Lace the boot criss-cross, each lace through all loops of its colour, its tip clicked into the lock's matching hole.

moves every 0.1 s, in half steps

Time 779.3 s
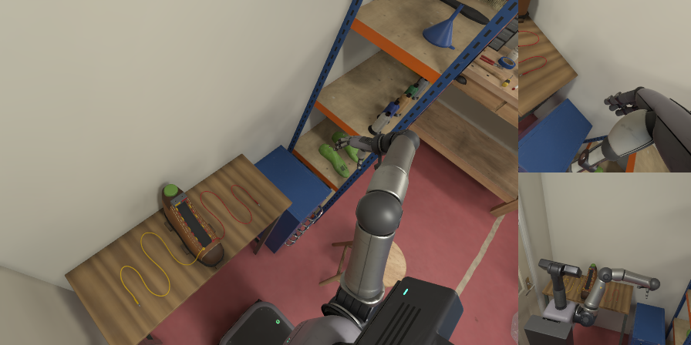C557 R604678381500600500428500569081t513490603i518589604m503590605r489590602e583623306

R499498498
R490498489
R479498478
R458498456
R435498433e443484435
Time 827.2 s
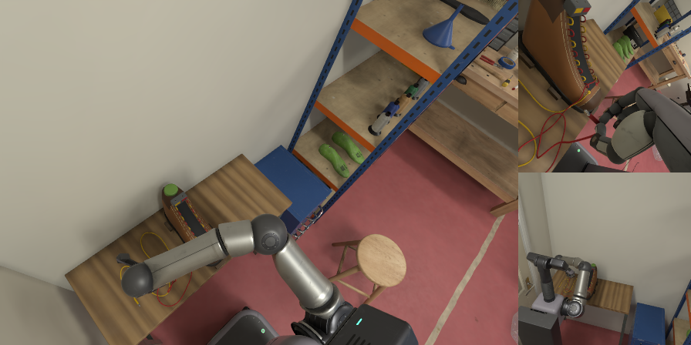C557 R473714292492599491576512564000t515532590i516545592m506537554r492535549e528649300

R525528540477624508500
R526528542477622510500
R533524554473620516500
R542522569469616523500
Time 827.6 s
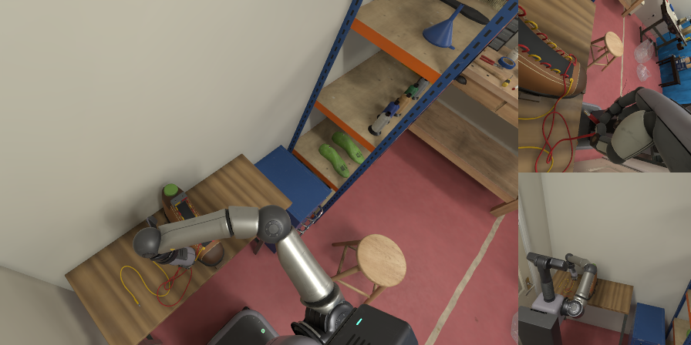C557 R476718299479597488598522504000t515532590i516545592m506537554r492535549e534654309

R551516586467602530500e632532595
R555516596467586537500e646534587
R549526586474562534500
R538542566483540526500
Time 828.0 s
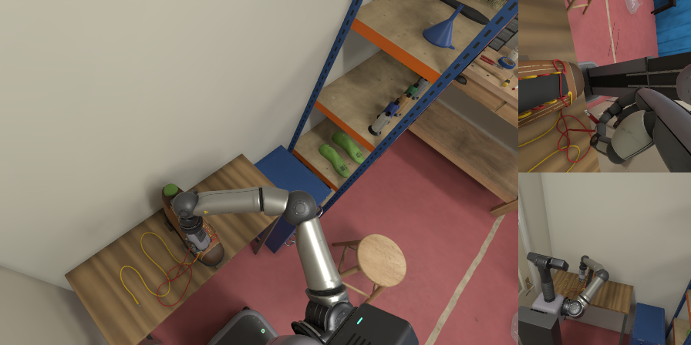C557 R483721313456589487582533453000t515532590i516545592m506537554r492535549e553659322

R524556544
R511564530496510507500
R505562520
R504556516
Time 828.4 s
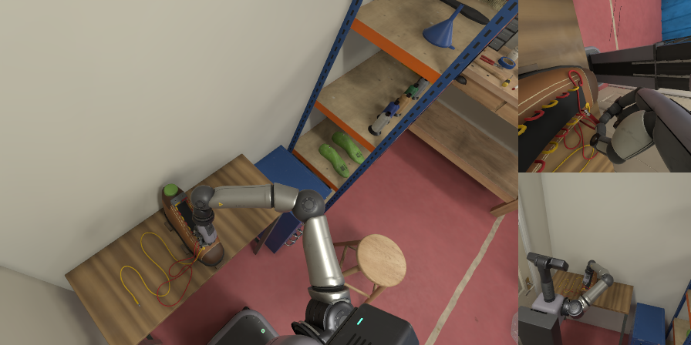C557 R486730319450585488575536444000t515532590i516545592m506537554r492535549e559664326

R504540509
hold
hold
R501500498
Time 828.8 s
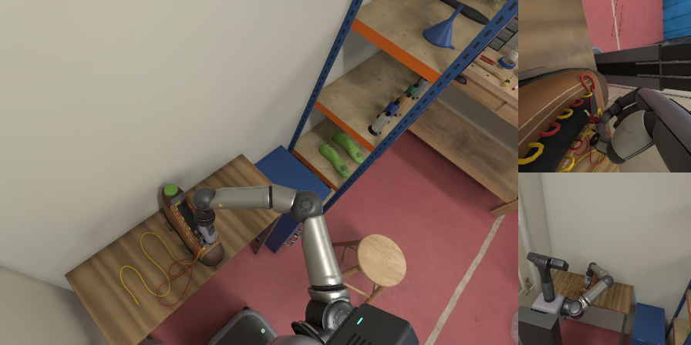C557 R486735320449585488575536444000t515532590i516545592m506537554r492535549e559667327

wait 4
R501498496
hold
hold
hold
R501502502505502497500
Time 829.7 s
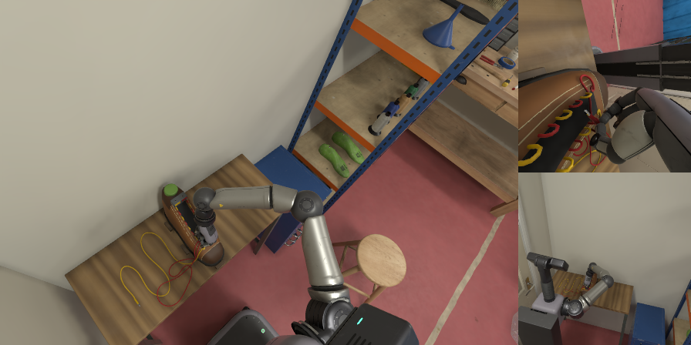C557 R487735320449585488575536444000t515532590i516545592m506537554r492535549e559666327

R500508506510504494500
R501510513515510492500
R500512515517516490500
R500512515520524489500
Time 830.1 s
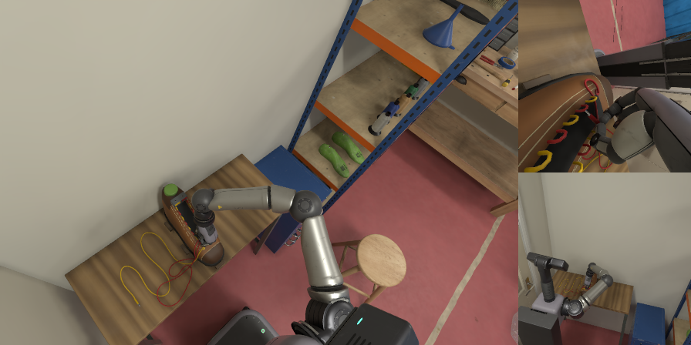C557 R487737323453588497573537443000t515532590i516545592m506537554r492535549e558666326

R502510515520528489500
R504508516517532490500
R507506519513532491500
R508506517510530492500
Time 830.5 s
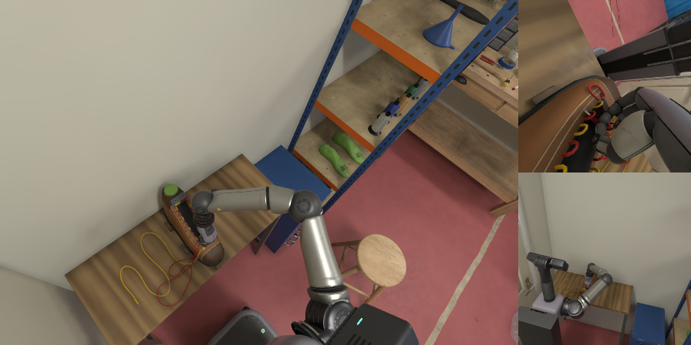C557 R488738326458590512565539435000t515532590i516545592m506537554r492535549e557664325

R508506515508526492500
R506504510507520496500
R503500505505512497500
hold
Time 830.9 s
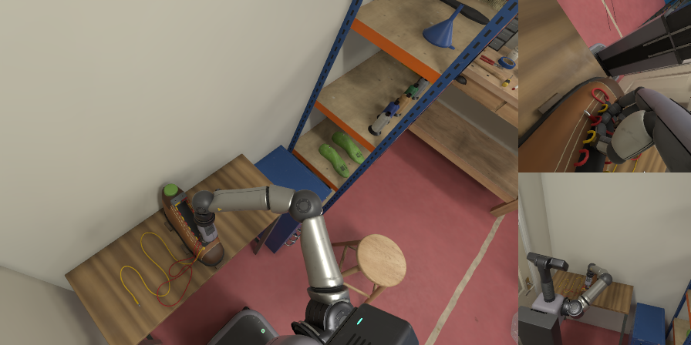C557 R489739328462591519559539430000t514532590i516545592m506537554r492535549e557663325

Ri501496498r500501499
Rt501502499i501497498m500500501r500501500
Rm500500502r500500501
hold
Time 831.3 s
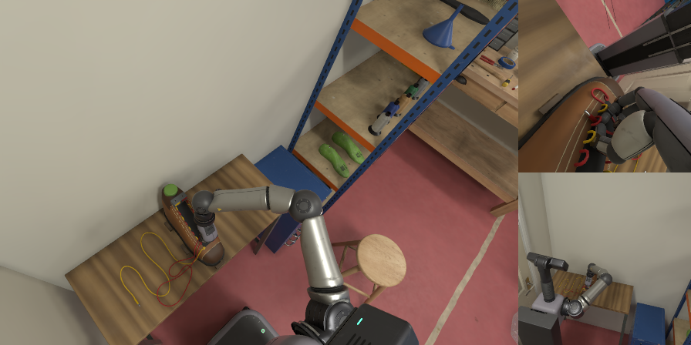C557 R489739328462591519559540430000t514532590i516545592m506537555r492535549e557663325

Rr500499502
Rm500500501
Ri500498499m500500502
R501498498t500499499i499502499m500500503r500500502
R501496498t500496500i499506500m499500505r500499504
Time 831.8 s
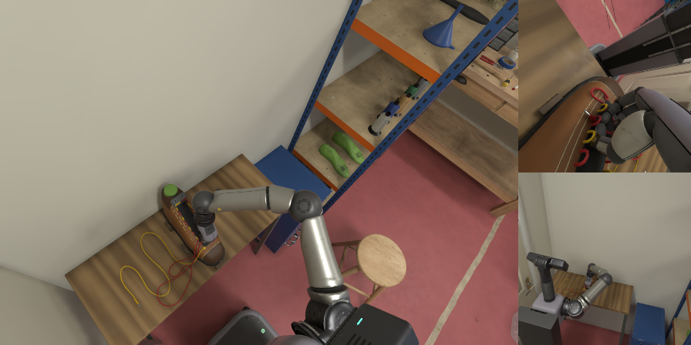C557 R489739328462591519559540430000t514532590i516545592m506537558r492534551e557663325

R501496496t500495500i499507500m500500502r500499504
R501496496t500495500m500500502
Rt501496500m500500502
hold
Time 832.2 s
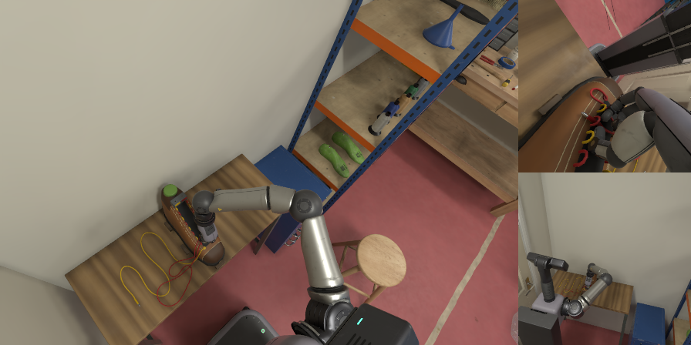C557 R489739328462591519559540430005t514527590i515552592m505537561r492533555e557663325

Rt501498501
R502494499
R505488497
R505482495
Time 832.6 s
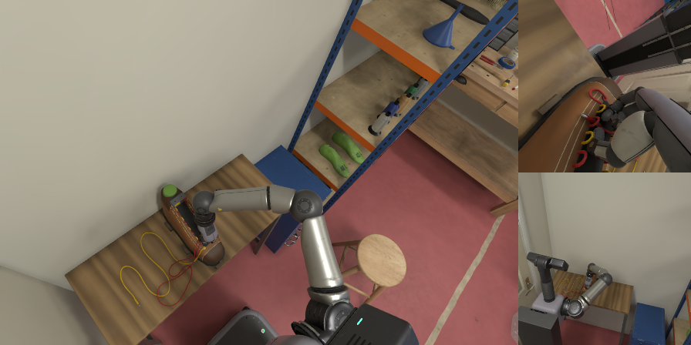C557 R489738328462591519559540430006t514526591i515552592m505537562r492534555e557662325

R508478494
R506480493t501500500
Rt500501500
hold
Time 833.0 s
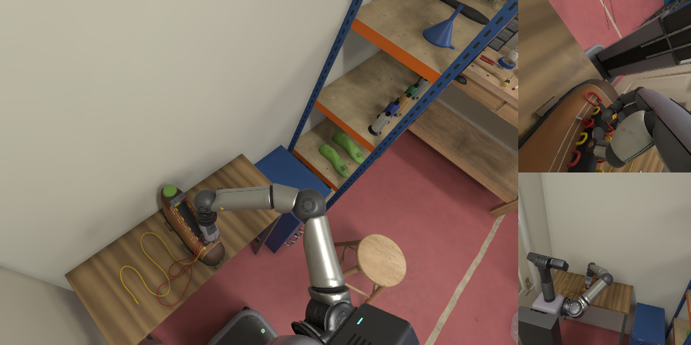C557 R490735327462591519559540430006t515526591i515552592m505537562r492534555e559661325

hold
Rt500501500
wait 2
R505500503497492505500
R514504516491482512500
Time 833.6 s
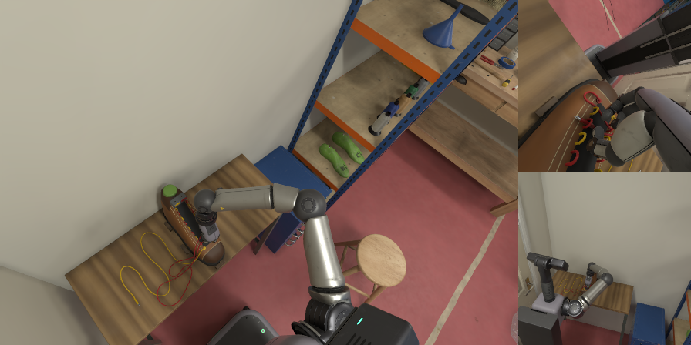C557 R490735327462590519559540430005t515527591i515552592m505537562r492534555e559661325

R520510526485472517500
R521516530483468518500
R512520524485472517500
R500524515
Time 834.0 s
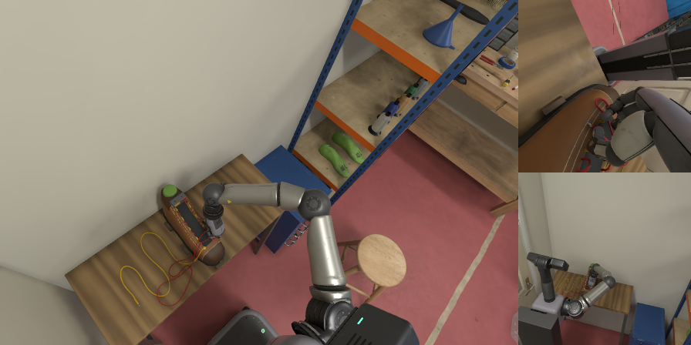C557 R493737331452588505566540436005t515527591i515552592m505537562r492534555e564665327

R492520506
hold
hold
hold
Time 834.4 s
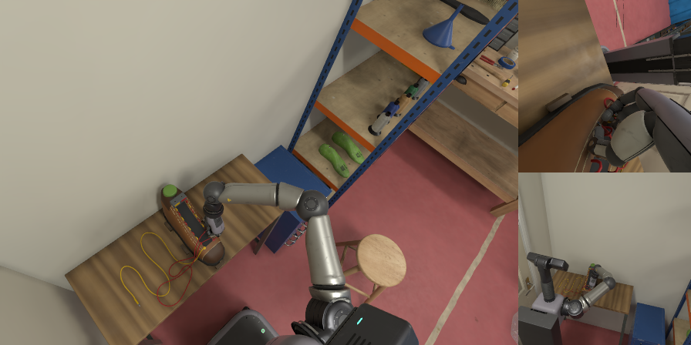C557 R492740332450587502567540438005t515527591i515552592m505537562r492534555e563667328

hold
Rt500504500i501495500
hold
Ri500495500
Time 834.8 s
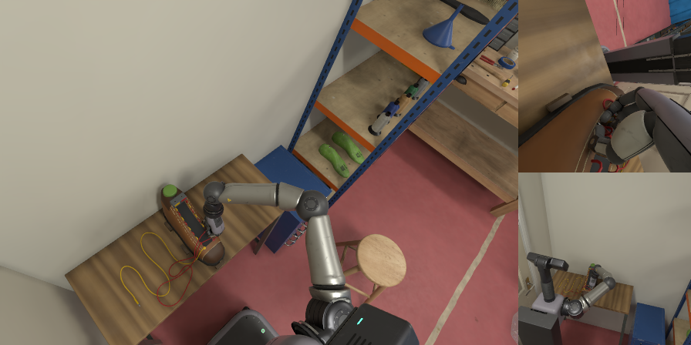C557 R492740332450587502567540438000t515530591i516548592m505537562r492534555e563667328

Rt499503500i500495500
Rt499503500i500495500
Rt500503499i501495499
Rt500499499i500499499
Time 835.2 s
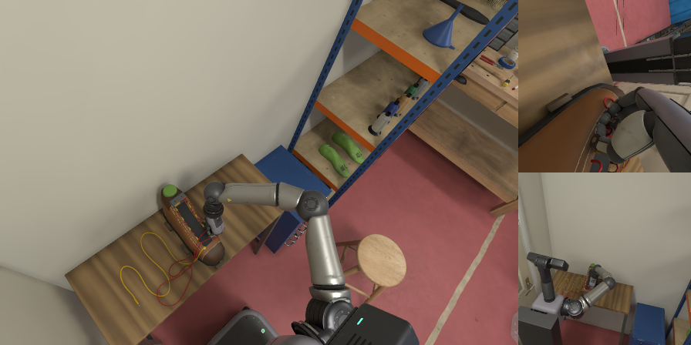C557 R492740332450587502567540438000t514532591i516545593m505537562r492534555e563667328

Rt501502498i501497498m500500499
Rt501503498i501496497m500500497r500500498
hold
Rm500500497r500500497
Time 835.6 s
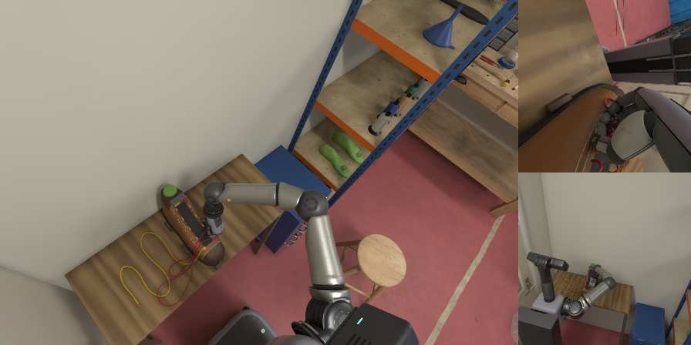C557 R492740332450587502567540438000t515532590i516544592m505537560r492534553e563667328

Rt500504499m500500497
Rr500500498
Rm500500497r500500498
R501500498501500498500
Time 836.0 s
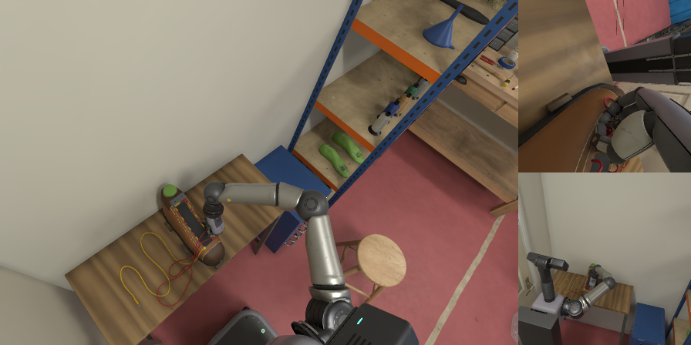C557 R492740332450587502567540438000t514532590i516544591m505537556r492534551e563667328

R505500503505502495500
R510502511509506490500t501503498m500501498r500501498
R514504518514508487500
R517506523514510487500i500497499
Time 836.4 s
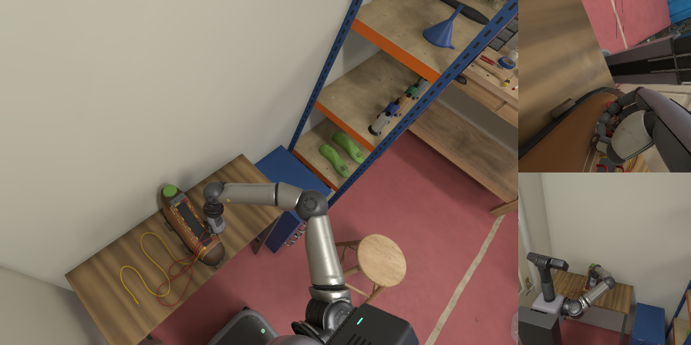C557 R493741334454589507567540438000t515532590i516544591m505538554r492534549e563667327

R520506526513506491500t501502499i500498500m500500501r500501500
R520506526508504494500i500498499m500499502r500501501
R518506526
R515504521t500502499m500500502r500500501
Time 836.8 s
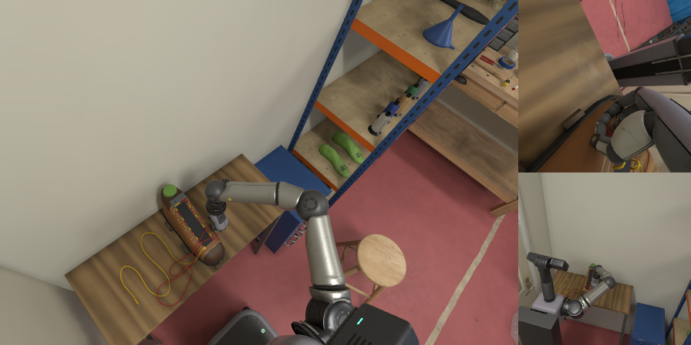C557 R496742339457590511567540438000t515532590i516544592m505537556r492535549e563666327

R511502513
hold
hold
hold
hold
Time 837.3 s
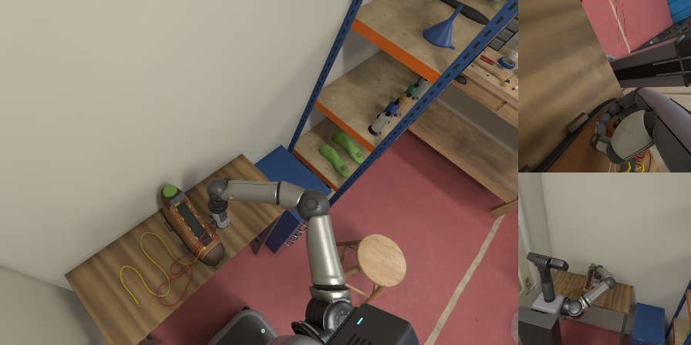C557 R498742340458590512567540438000t515532590i516544592m505537557r492535550e564667328

R516504510498500493500
R535510524493502486500
R566520549487502472500
R593528569479502461500
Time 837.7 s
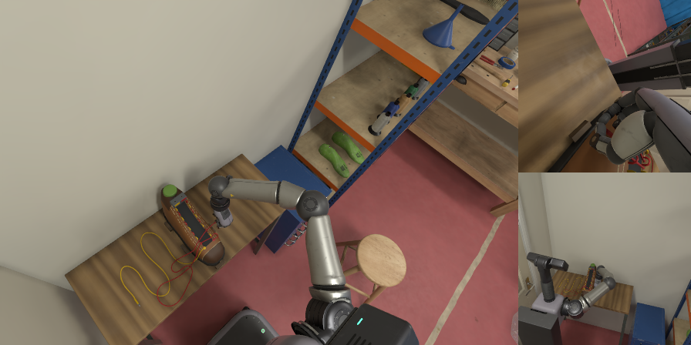C557 R502743343463592509569534436000t515532590i516544592m505537557r492535550e564668328

R613534582476502452500
R615538583474504450500
R580546550483504454500
R537554510491502462500
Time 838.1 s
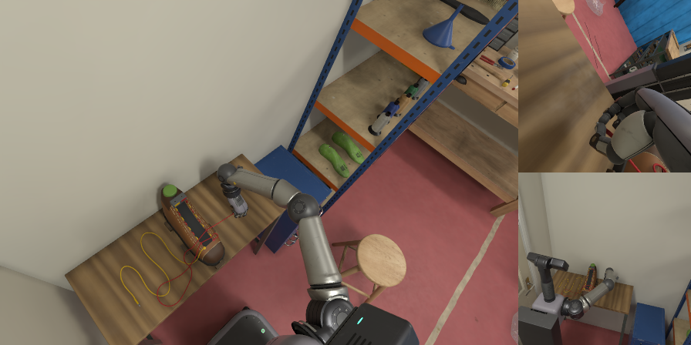C557 R519750355487599497573508432000t515532590i516544592m505537557r492535550e558676328

R493558473501502471500t500503499i501497499
R470556457507500481500t500502499r500500501
R469548463
R480540476505500495500
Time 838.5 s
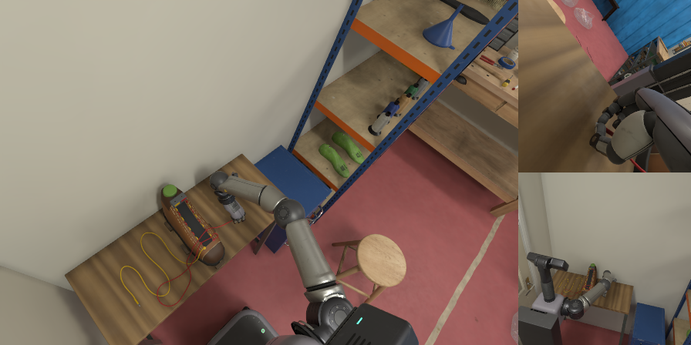C557 R517758351499600499573499432000t515532590i516544592m505537557r492535551e551682326

R491526487
hold
hold
hold
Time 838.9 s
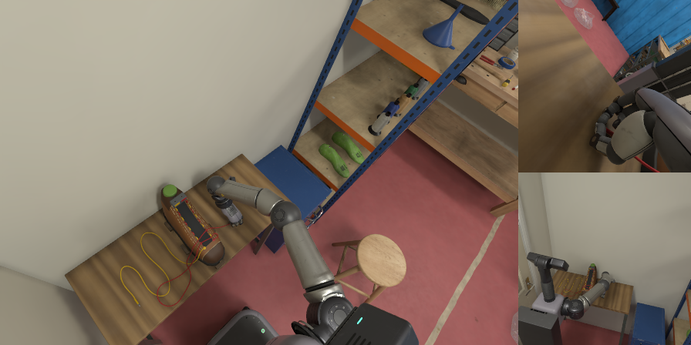C557 R516762350500600500573500432000t515532590i517544592m505537557r492535551e549684325

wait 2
Rt500502499i500499499
Rt500501500
Rt500499500i500501500
Rt500497500i500502500
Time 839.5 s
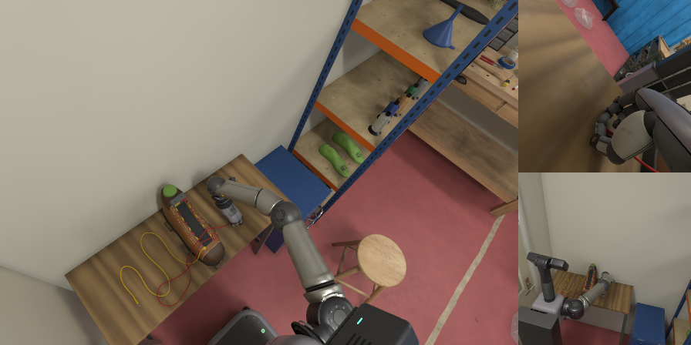C557 R516762350500600500573500432000t515532590i516544592m505537557r492535551e549684325

Rt500496500i500504500
Rt500495500i499508500m500500502r500499501
Rt500498500m500499503r500499503
Rt500499500i499504500m500499504r500499504
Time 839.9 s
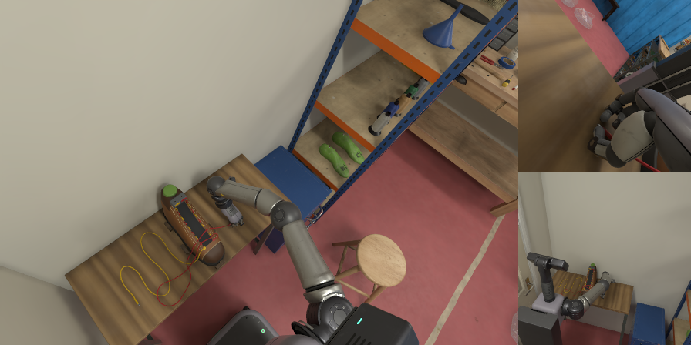C557 R516762350500600500573500432004t515527590i516551592m505537559r492534552e549684325

hold
Rm500500502
Rr500500501
Rm500500501
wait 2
R499496496
R494488492
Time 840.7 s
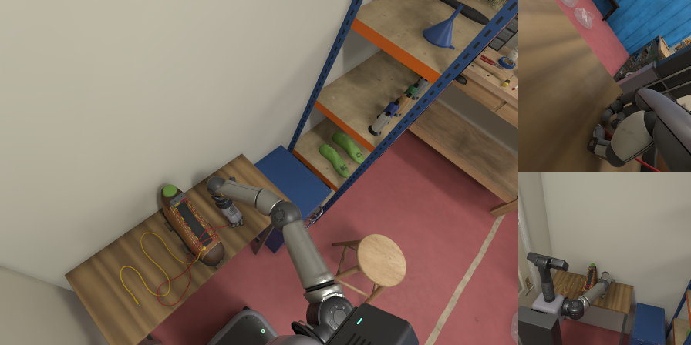C557 R516762350500600500573500432004t515527590i515552592m505536562r492534555e549684325

R488480484
R480480476
R475484470
R480488476
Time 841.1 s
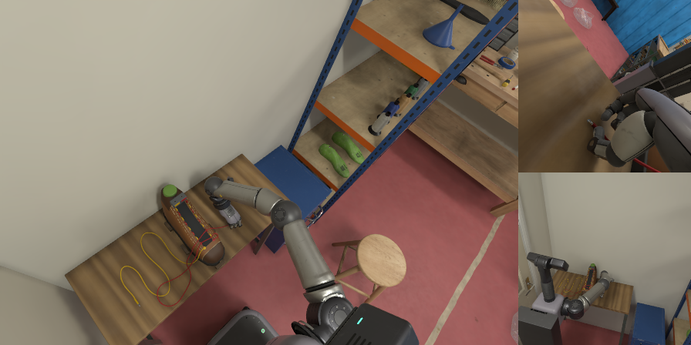C557 R514759347500600500573500432004t515527590i515552592m505536562r492534555e549682325

R486494484
R494496492
hold
hold
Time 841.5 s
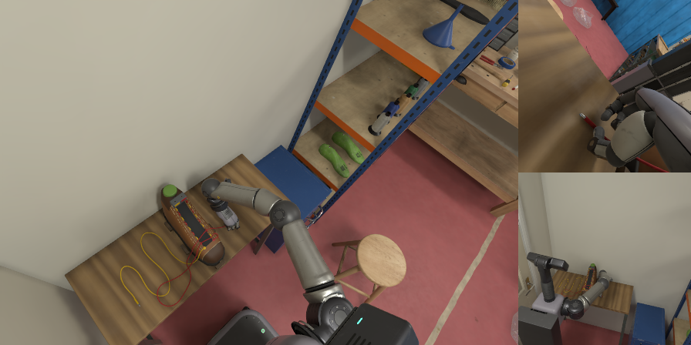C557 R512759346500600500573500432004t515527590i515552592m505536562r492534555e548682325

R503506497500492500500
R505512497500484500500
R505518495500484500500
R503520497
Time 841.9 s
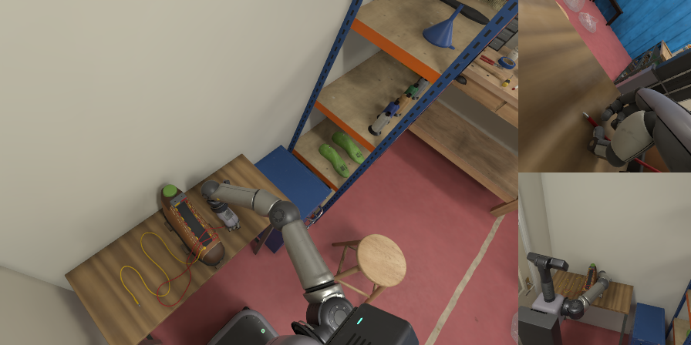C557 R513761346500600499577500437004t515527590i515552592m505536562r492534555e548682325

R501514496
hold
hold
hold
Rt500504500i500496500
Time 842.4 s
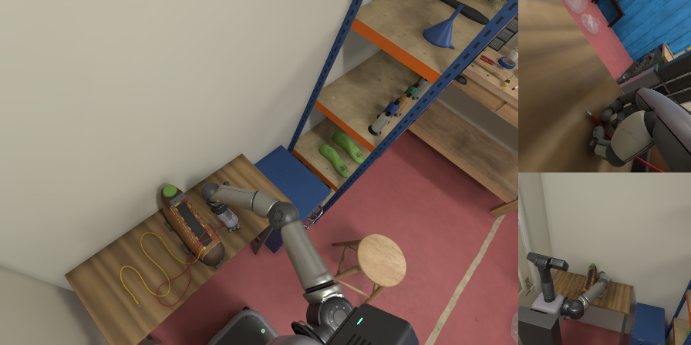C557 R513762346500600499578500438004t515527590i515552592m505536562r492534555e547683325

Ri500495500
Rt500504500i500495500
Rt500503500i501495500
Rt500503500i501495500
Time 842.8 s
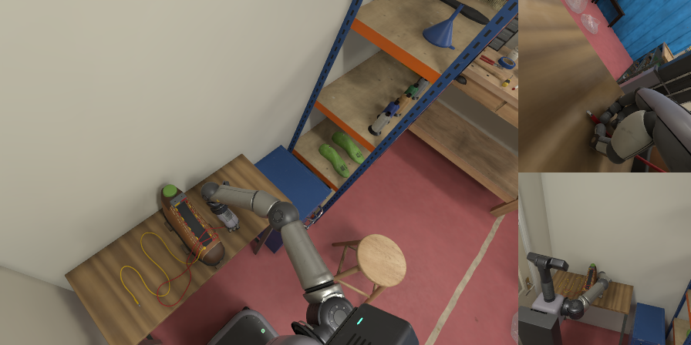C557 R513762345500600499578500438000t515532591i516546592m505536562r492534555e547683325

Rt500503500
Rt500500499i500499499
Rt500503497i500497497m500500498r500500498
Rm500500497
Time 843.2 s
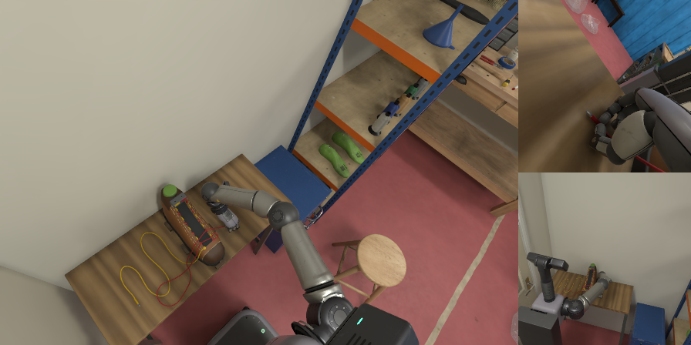C557 R513762346500600499578500438000t514532590i516545592m505536561r492534554e547683325

Rt501504498i501496498r500500497
Rm500500497
Rm500500497r500500498
Ri500495498r500500498
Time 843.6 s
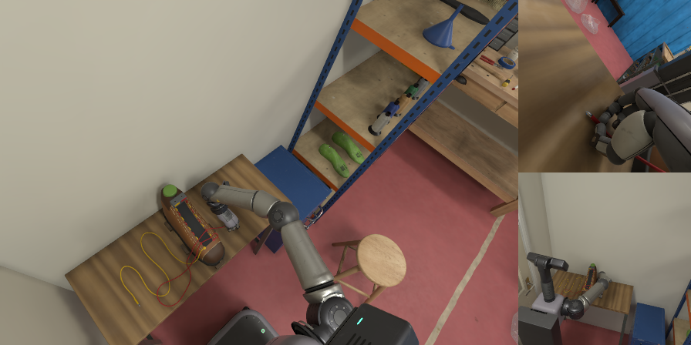C557 R513762346500600499578500438000t515532590i516545592m506536557r492534552e547683325

Rm500500497r500500498
hold
Rm500501498r500501498
hold
hold
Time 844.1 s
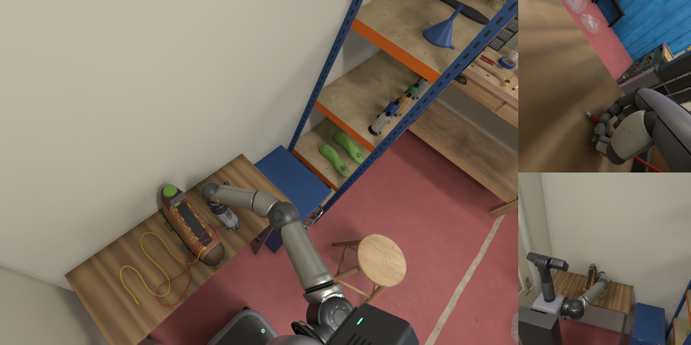C557 R513762346500600499578500438000t515532590i516544592m506537554r492535549e547683325

hold
R501478498
R501452498500498500500
R501406502502490501500
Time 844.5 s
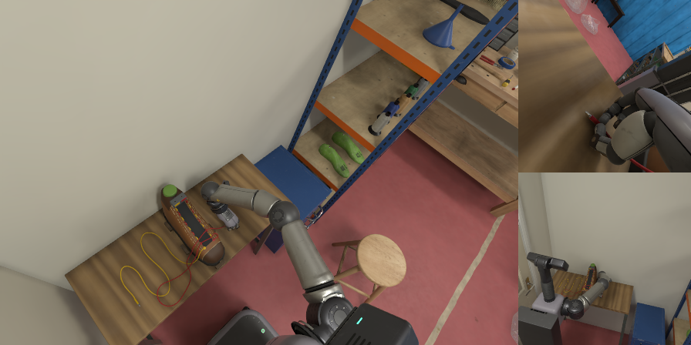C557 R513760346500600499578500438000t515531590i516544592m506537554r492535549e548682325

R502368507502478501500
R508342517502450501500
R515334529500420500500
R521336539501394498500e529382477
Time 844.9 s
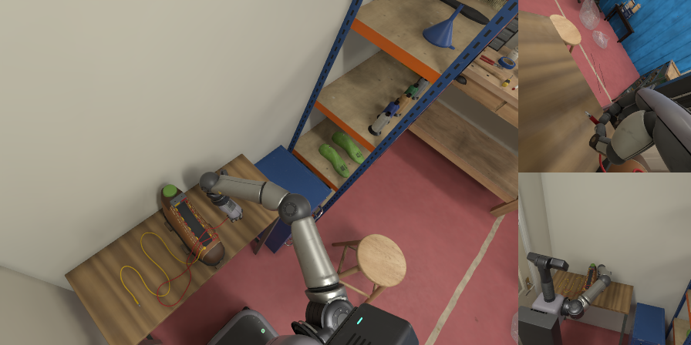C557 R514739348499600500589501455000t515531590i516544592m506537554r492535549e552669325

R522340543501378496500e533370463
R522338541506372493500e545368456
R520334534510372492500
R516326525517372490500
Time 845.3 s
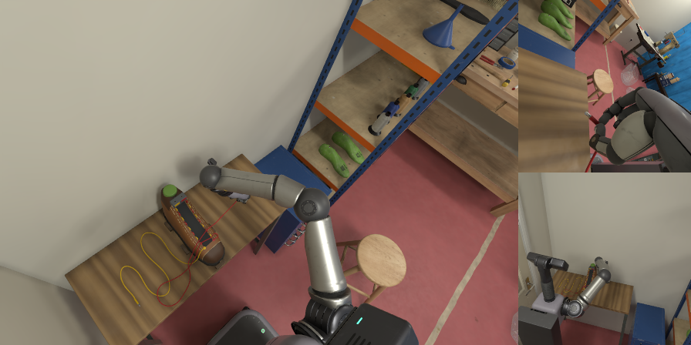C557 R517715355500600502598500518000t515531590i516544592m506537554r492535549e559649320

R512318516524374488500
R508312502535378485500
R503306488543384485500e620436447
R499304479549388486500e627458451
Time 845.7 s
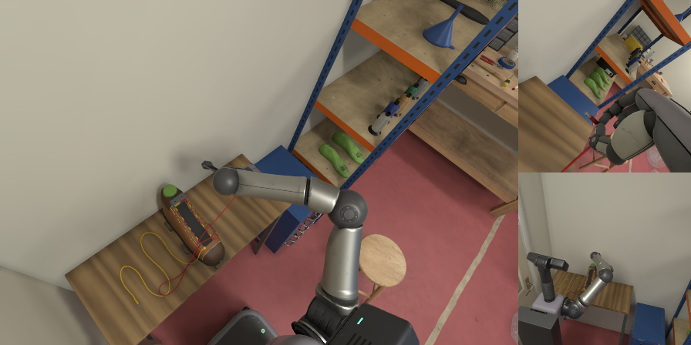C557 R519687358500598518567487573000t515531590i516544592m506537554r492535549e575636312

R498304477551390487500e631494473
R498306475553392489500e629532497
R500306475556398490500e615564518
R503306474561410498500e592578529
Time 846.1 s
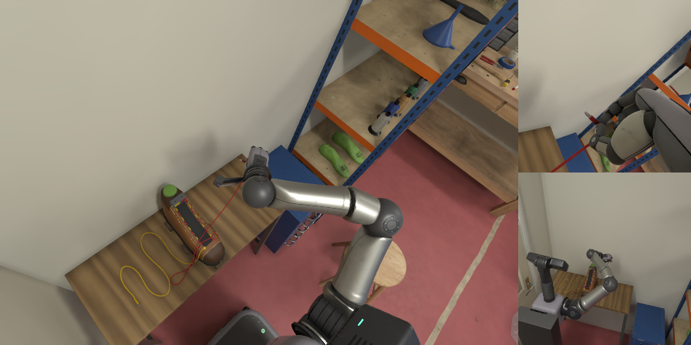C557 R518658355488591540516462591000t515531590i516544592m506537554r492535549e594637310

R507306473562426506500e566578532
R511306468566444518500e542568530
R516308465568458531500e528550520
R517312461569474543500e518532511
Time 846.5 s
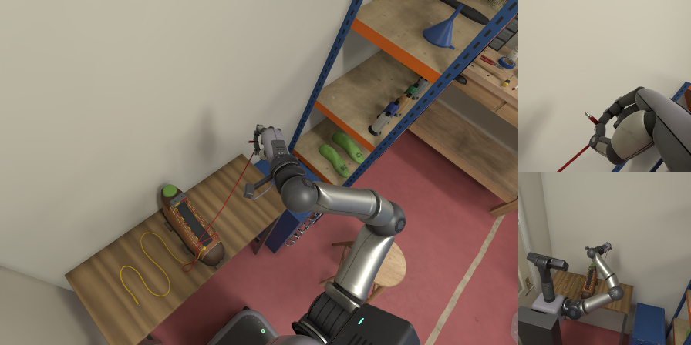C557 R518628351465572560490434574000t515531590i516544592m506537554r492535549e603647314

R517316459570486556500e504516507
R514318456569496566500e493502504
R512320454568500572500e482490504
R508322455569502574500
